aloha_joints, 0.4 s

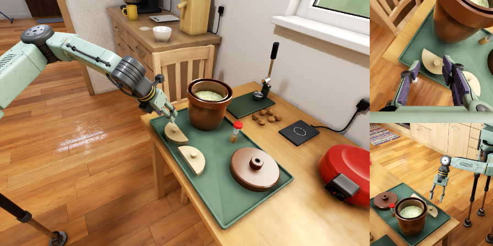R joints -53 103 83 119 -74 -86 81, 760 -28 123, 50 14 -85, 47 -87 13, 52. Torso joints 581. Camera 515 -507 569, 43 60 -67, 85 -53 6
[-0.917, 1.801, 1.446, 2.079, -1.284, -1.504, 1.420, 0.44, 0.581]

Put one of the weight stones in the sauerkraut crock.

[-0.836, 1.812, 1.531, 2.034, -1.186, -1.448, 1.620, 0.44, 0.581]
